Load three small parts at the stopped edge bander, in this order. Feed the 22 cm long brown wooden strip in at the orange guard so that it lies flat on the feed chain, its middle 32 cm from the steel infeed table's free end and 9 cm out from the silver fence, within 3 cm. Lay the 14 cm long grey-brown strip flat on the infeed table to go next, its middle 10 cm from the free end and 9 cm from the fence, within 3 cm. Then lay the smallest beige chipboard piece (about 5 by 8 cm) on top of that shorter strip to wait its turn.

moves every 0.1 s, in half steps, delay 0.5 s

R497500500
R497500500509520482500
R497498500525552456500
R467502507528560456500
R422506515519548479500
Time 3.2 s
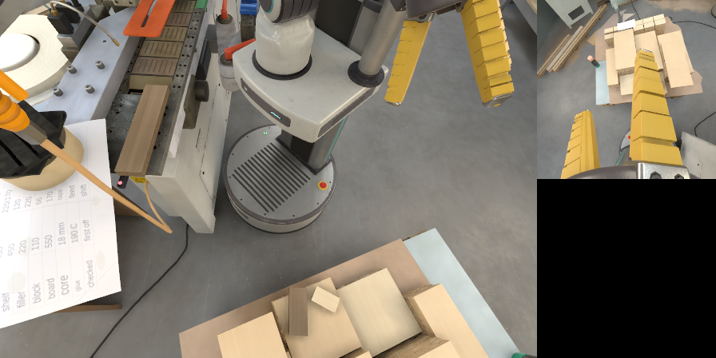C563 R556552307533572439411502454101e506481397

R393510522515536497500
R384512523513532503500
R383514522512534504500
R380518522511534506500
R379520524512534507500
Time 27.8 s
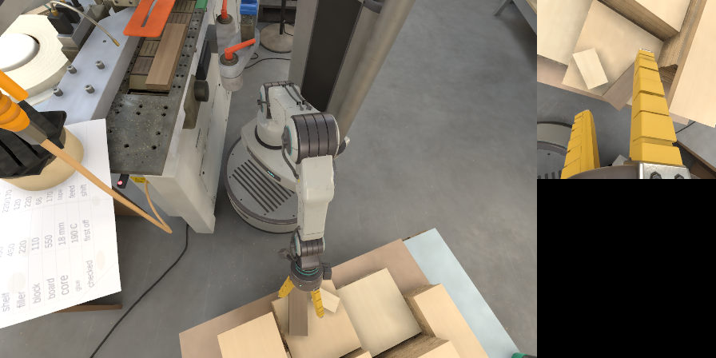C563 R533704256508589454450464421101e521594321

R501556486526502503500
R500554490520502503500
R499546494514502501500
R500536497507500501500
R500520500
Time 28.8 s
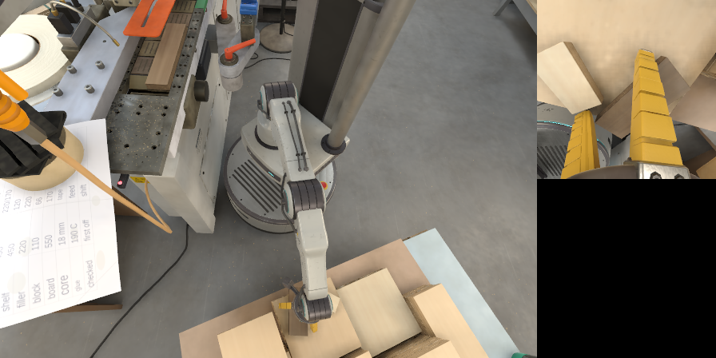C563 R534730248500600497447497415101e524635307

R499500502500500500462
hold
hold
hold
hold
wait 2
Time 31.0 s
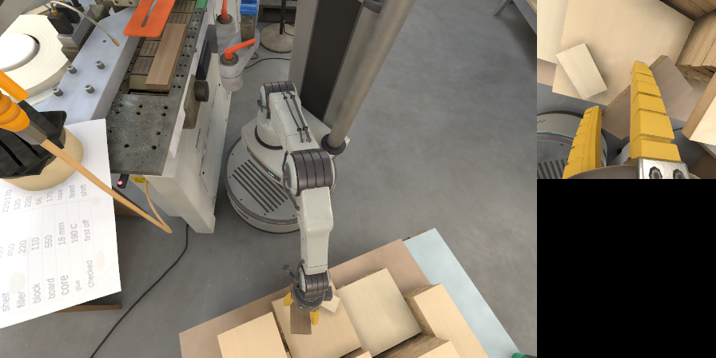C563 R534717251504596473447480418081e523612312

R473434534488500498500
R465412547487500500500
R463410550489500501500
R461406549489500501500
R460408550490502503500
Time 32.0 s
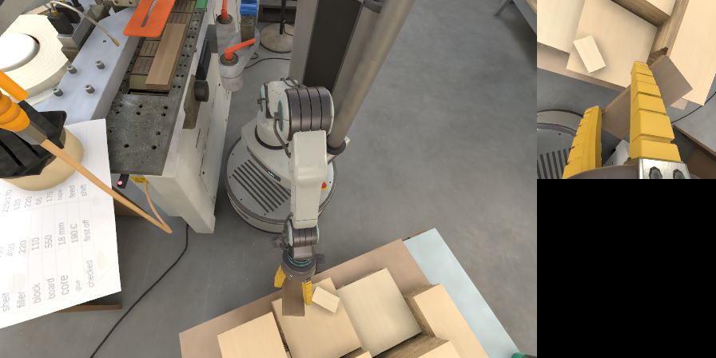C563 R524691264505591458446467422081e517585328

R455410554496502505500
R455410554498502506500
R455412554501502506500
R454412555502502507500
R452412554502502507500
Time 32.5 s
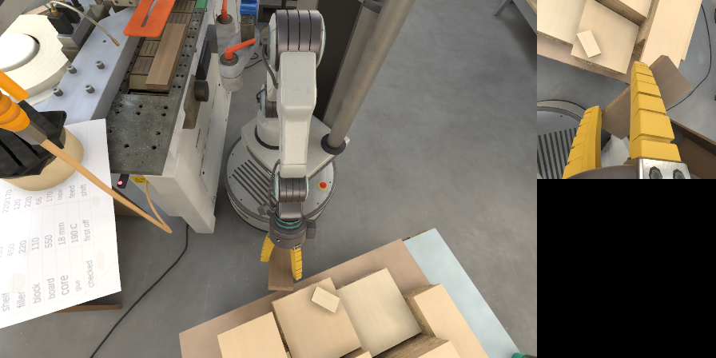C563 R514667278502588452447460425081e512567351

R449412554502502507500
R449412554504502508500
R448414556504502508500
R445414556505502509500
R442416556505504509500
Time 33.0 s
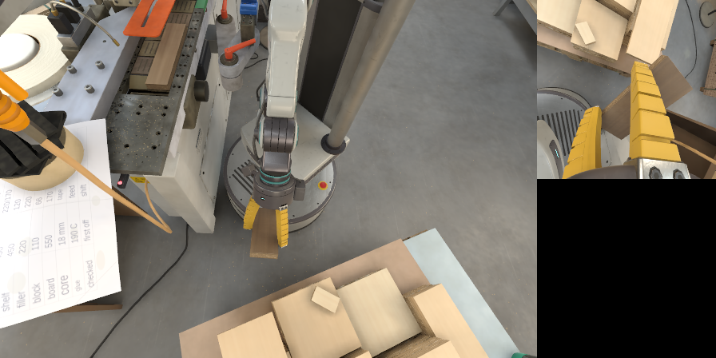C563 R503643293497587451448456427081e509558378

R441416558505504509500
R438418558507504511500
R433422559510504510500
R428426558511504512500
R421430557514504511500
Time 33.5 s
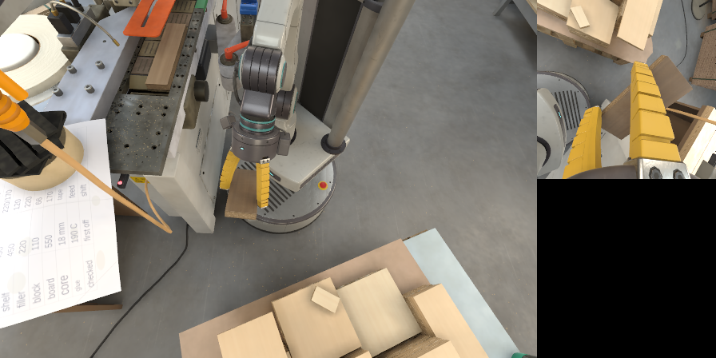C563 R491620308489588453450455426081e511558399

R412438556517504511500
R404450554521504506500
R394470546526504500500
R389492537529502492500
R400516526527502486500
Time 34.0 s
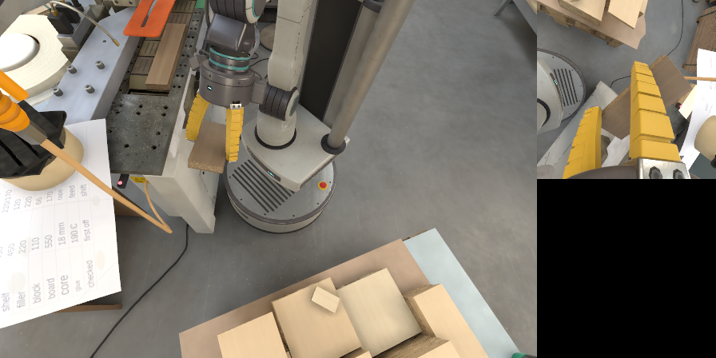C563 R476599323480589460452455425081e517559406

R422534517525502482500
R449544513519500482500
R471546508515500484500
R486540504510500487500
R494534501507500491500
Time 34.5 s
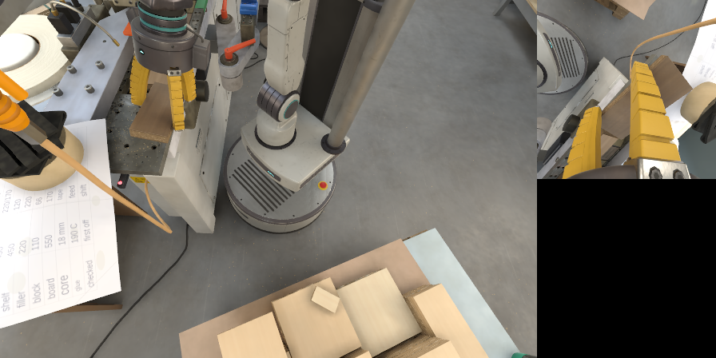C563 R452591334480596480450472418081e510557391

R497518500504500495500
R500506500
hold
hold
R497500500500500500500
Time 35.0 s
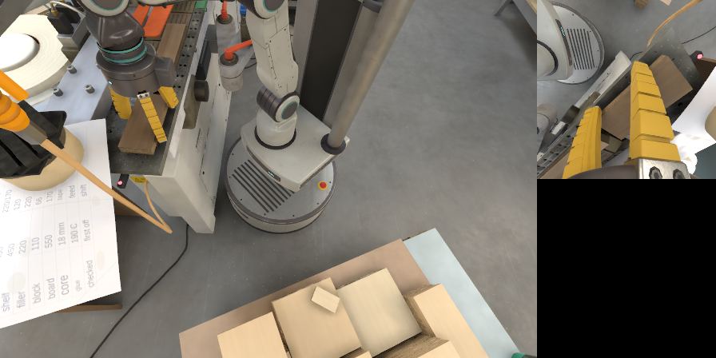C563 R443602336494600495447492416081e496559380

hold
hold
R500500500
R500500500500500500518
hold
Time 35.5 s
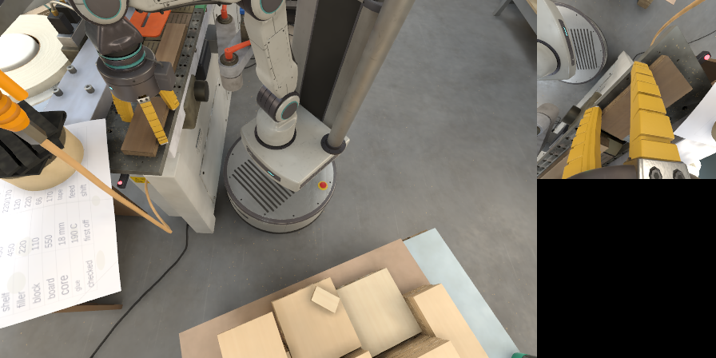C563 R443603336496600496447495416080e495559379

hold
hold
hold
hold
hold
hold
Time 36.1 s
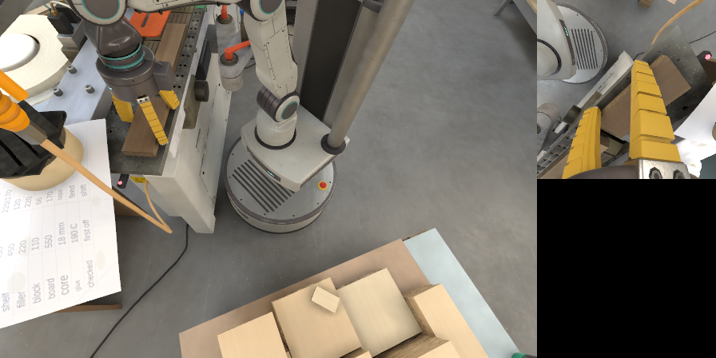C563 R443603336496600497447495416087e495559378

R503472500493500509500
R511444496485498519500
R532438495479494524500
R553450491476492524500
R579470484475486521500
R595494473476478517500
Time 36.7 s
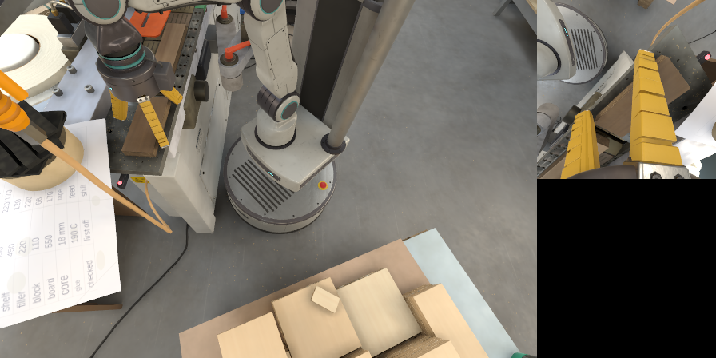C563 R443603336496600497447495416101e495559379

R596522459481474511500
R591542450483472505500
R586556443489472501500
R582564442493472499500
R577572441495472496500
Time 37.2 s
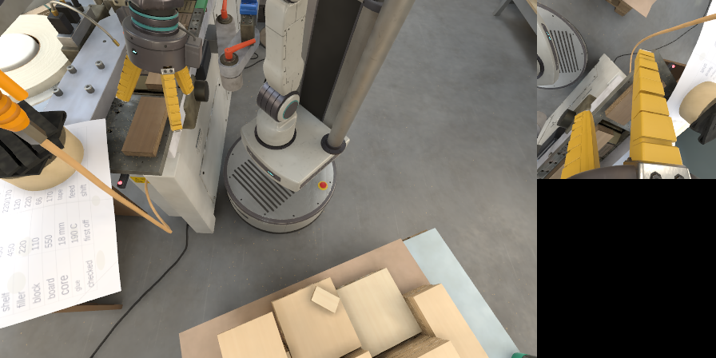C563 R454591334477595477456469416101e511557392

R574576442497474498500
R572578442497474498500
R572580445497474498500
R570582448497476498500
R568584450496476499500
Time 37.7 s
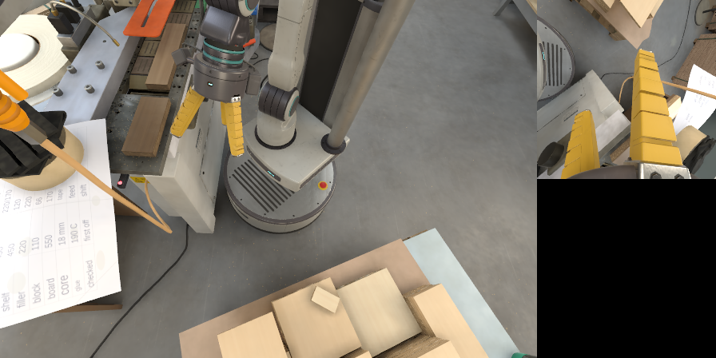C563 R477601322480589459480455413101e517559406

R567584451497476500500
R567584451498478499500
R566586453498478499500
R565588454499478502500
R562588455499480502500
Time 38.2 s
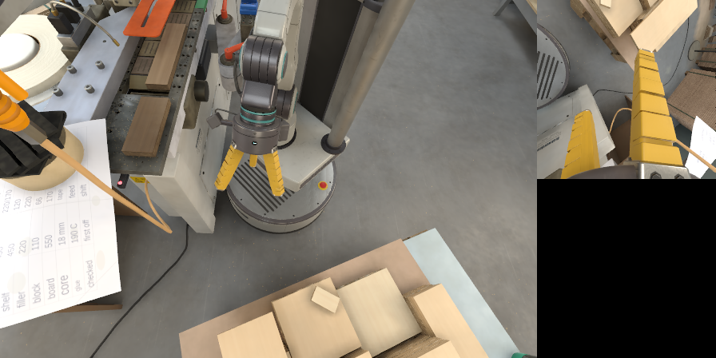C563 R494622308491588453500453412101e512558401

R562588455500480500500
R562588457499482502500
R562590457499482502500
R561590459499482502500
R559590458499482502500
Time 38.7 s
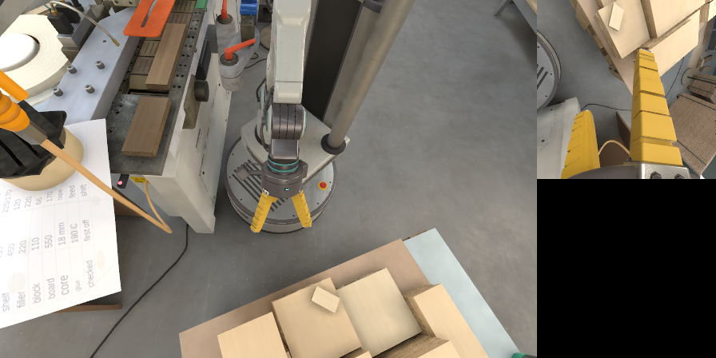C563 R511644295500587451518451414101e510558382

R558590459499484502500
R558592459502484501500
R555592460502486501500
R554592461502486501500
R553588463502486501500
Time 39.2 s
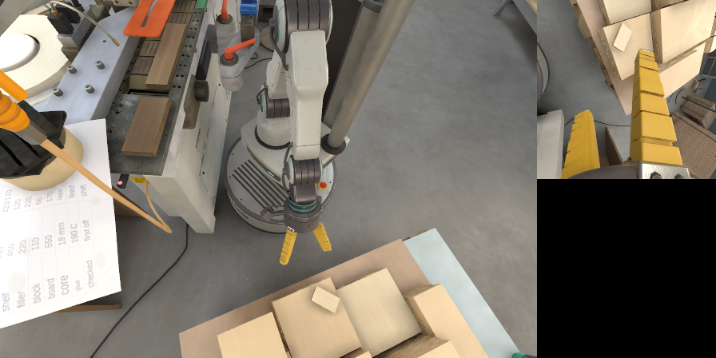C563 R527668283507587451533451419101e515565356

R547582466502488501500
R541572471502490501500
R533560478502492501500
R520534488
R507510495500498500500
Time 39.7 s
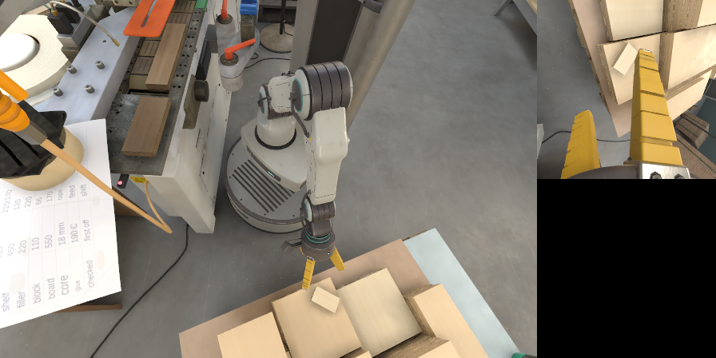C563 R542692272512587453545453424101e525581334

hold
R499500502
hold
hold
R502510491509500502500
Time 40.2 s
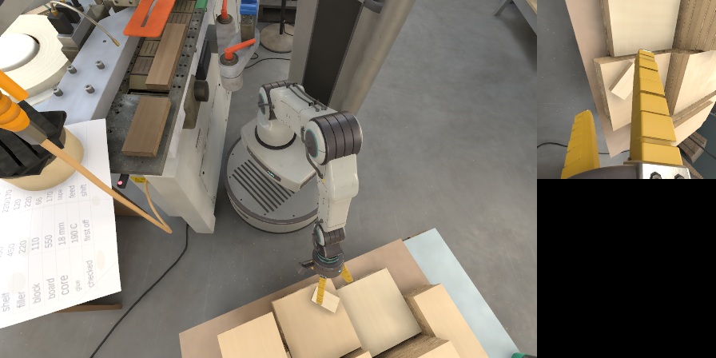C563 R552709265515588456552455427101e532596323

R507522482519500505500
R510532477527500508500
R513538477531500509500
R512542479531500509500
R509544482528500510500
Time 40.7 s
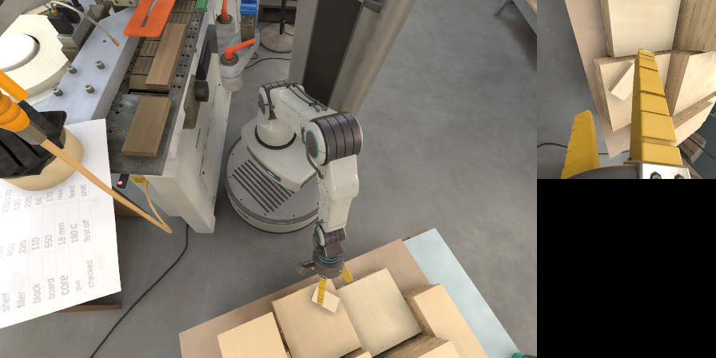C563 R552709265515588456552455428101e532596323

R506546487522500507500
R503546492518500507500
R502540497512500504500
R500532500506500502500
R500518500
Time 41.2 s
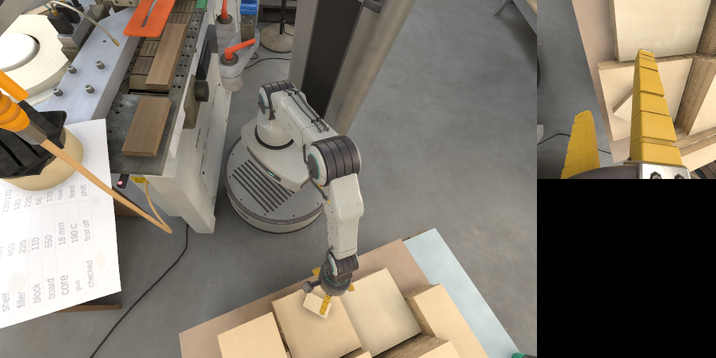C563 R555718260507597478555477419101e535610316

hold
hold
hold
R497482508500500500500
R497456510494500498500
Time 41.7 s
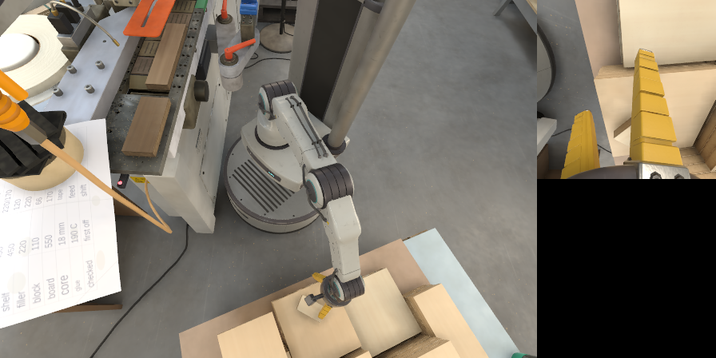C563 R556728257502600493555492417101e537627312

R498440509487500494500
R497448513484500495500
R497462513484500495500
R497474510487500494500
R498486506
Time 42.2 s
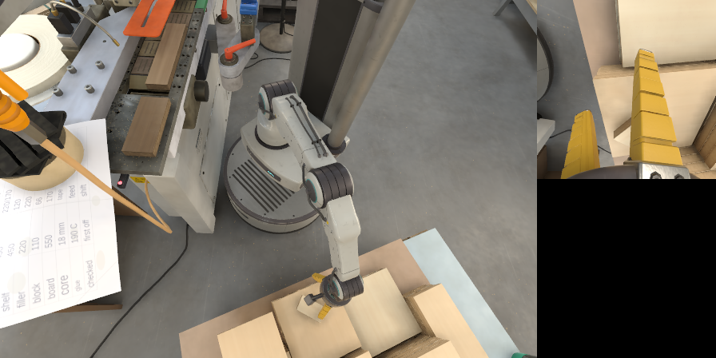C563 R556728258503600491555491417100e537625312

hold
R499498502
hold
R496500499
R480508484503500502500
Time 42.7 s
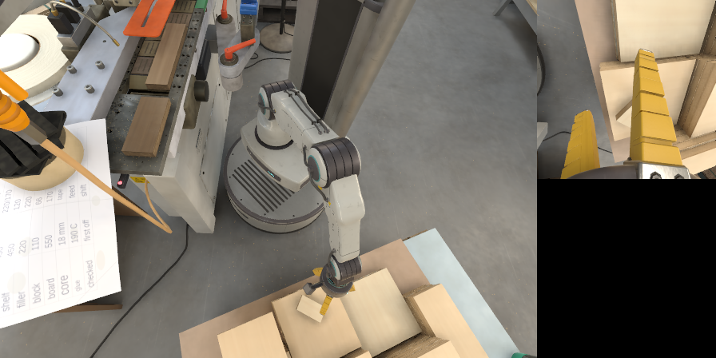C563 R555716260508597478554477419101e535608317

R462516467509500505500
R453526460513502506500
R454534461515502507500
R466542473515500504500
R480544484512500504500
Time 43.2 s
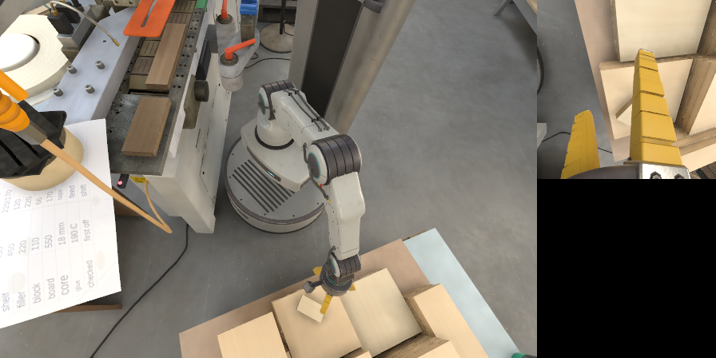C563 R555715260508597477554477419101e535607318

R491540493509500502500
R494530498
R497516500
R499504502500500500500
R500500500
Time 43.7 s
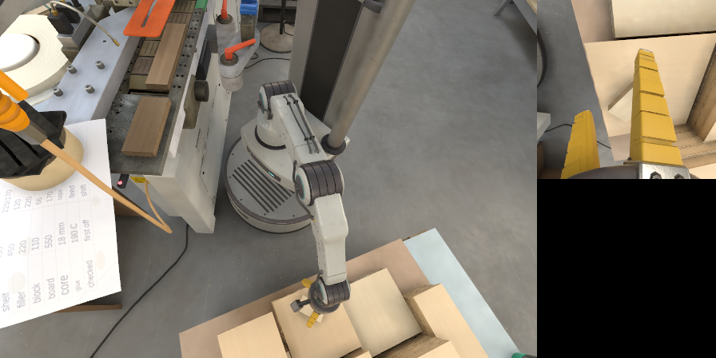C563 R545723251503599489555489417101e530623311

hold
hold
hold
hold
hold
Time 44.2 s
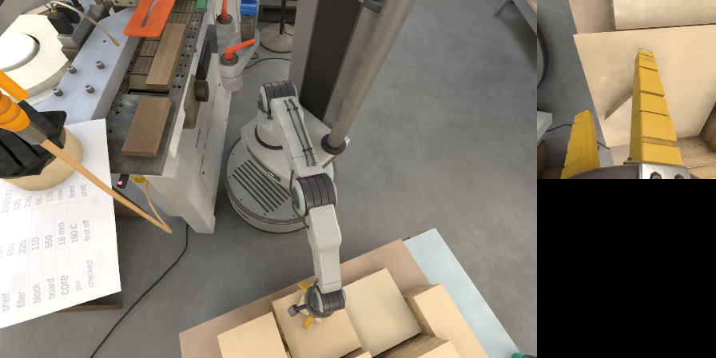C563 R543730250502600493555493417101e529632309

R500496500
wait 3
R499500502500500500460
R499500502500500500460
R499500502500500500460
hold
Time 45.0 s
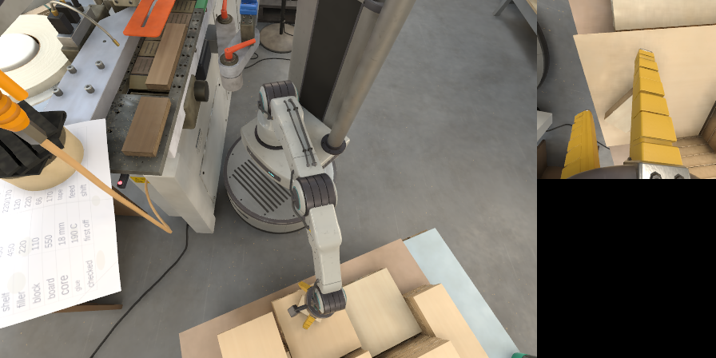C563 R544729250502600493555493417101e529632309

hold
R500498500500500500460
R500498500500500500461
hold
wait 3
R499500502
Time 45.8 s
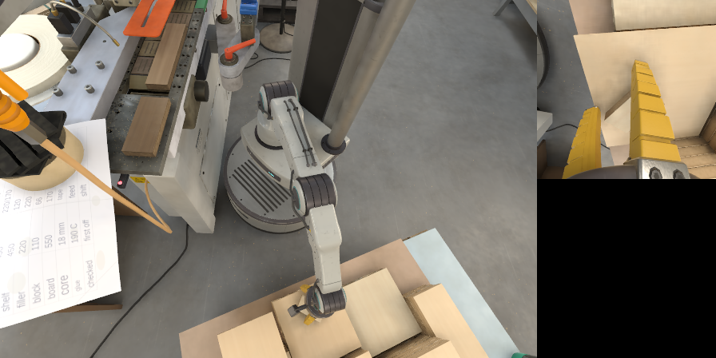C563 R544729250501600493555494417079e529632309

R498486503496500499500
R498462506490500497500
R497446508484500495500
R497444510478500495500
R497452513477500494500
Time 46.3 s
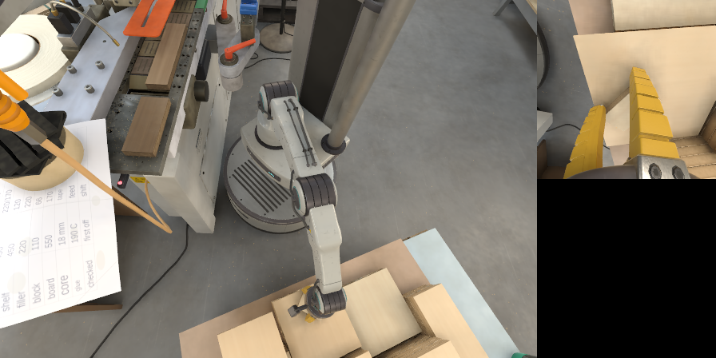C563 R544729250501600493555494417068e529632309

R497462513477500494500
R497476510484500495500
R496488505
hold
R498500499500500500500
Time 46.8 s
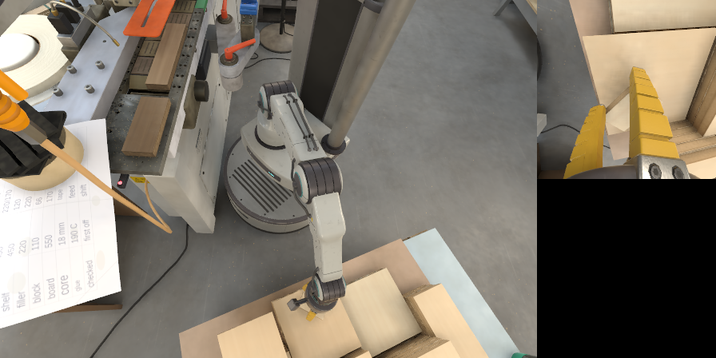C563 R543720252504598482554482418068e529616312

hold
R491482508496502499500
R476450524492506497500
R463422537490510497500
R457410545488512496500
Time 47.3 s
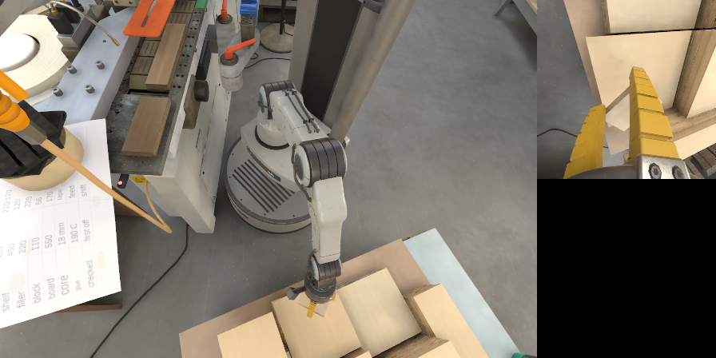C563 R543714254507595470554471421068e528607316

R454408548490512497500
R451408548491512495500
R453408547492514497500
R451410548494514495500
R449410549495516496500
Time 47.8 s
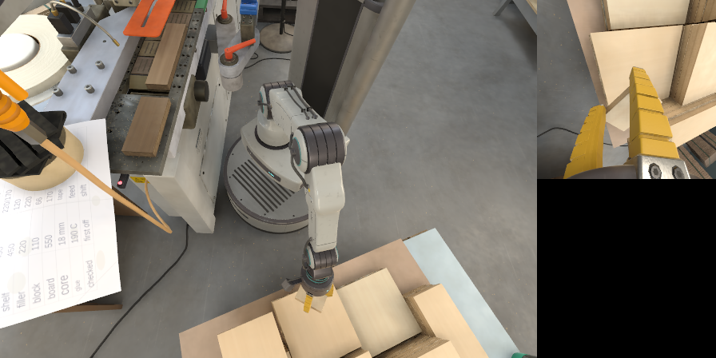C563 R539705258508593465550466420068e525597321

R449410549495516496500
R449410549495516496500
R449410549497516498500
R449410549500516497500
R447410550500518497500
